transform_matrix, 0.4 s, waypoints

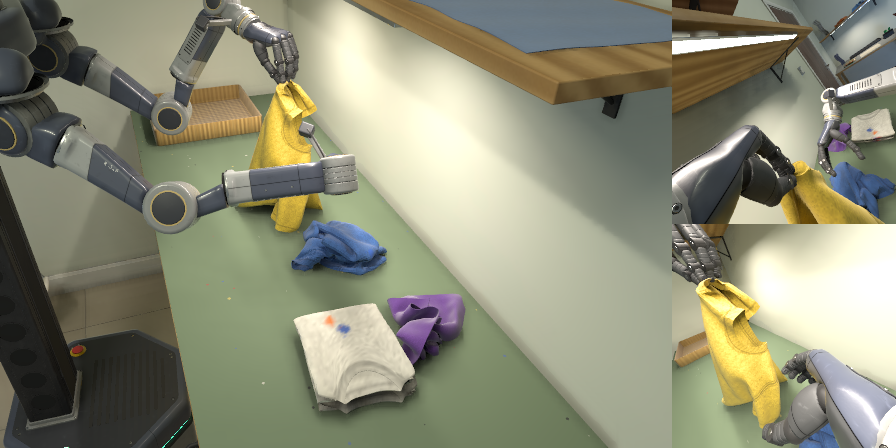R 605 -179 976, -44 62 -65, 79 61 4, 75, tips 15 2 124, 21 91 126, 4 92 126, -13 92 121, -28 94 107. L 589 -29 1159, 28 -38 -88, -52 71 -47, 0, tips 16 -33 124, 21 -46 124, 6 -46 125, -12 -48 122, -27 -49 109. Base. Camera 353 -1200 1563, 25 79 -56, 96 -29 1
right matrix: -0.420 0.792 -0.443 0.605 0.495 0.609 0.620 -0.179 0.761 0.041 -0.648 0.976; gripper: 0.075; thumb: 0.015 0.002 0.124; index: 0.021 0.091 0.126; middle: 0.004 0.092 0.126; ring: -0.013 0.092 0.121; little: -0.028 0.094 0.107
left matrix: -0.808 -0.522 0.275 0.589 -0.590 0.712 -0.381 -0.029 0.003 -0.470 -0.883 1.159; gripper: 0.000; thumb: 0.016 -0.033 0.124; index: 0.021 -0.046 0.124; middle: 0.006 -0.046 0.125; ring: -0.012 -0.048 0.122; little: -0.027 -0.049 0.109
base: 0.000 0.000 0.000

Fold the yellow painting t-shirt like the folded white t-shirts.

right matrix: -0.335 0.815 -0.473 0.639 0.470 0.579 0.666 -0.135 0.817 0.001 -0.577 0.949; thumb: 0.015 0.002 0.125
left matrix: -0.808 -0.521 0.275 0.588 -0.589 0.712 -0.382 -0.028 0.003 -0.471 -0.882 1.159; thumb: 0.020 -0.067 0.108; index: 0.019 -0.028 0.115; middle: 0.005 -0.038 0.120; ring: -0.012 -0.047 0.122
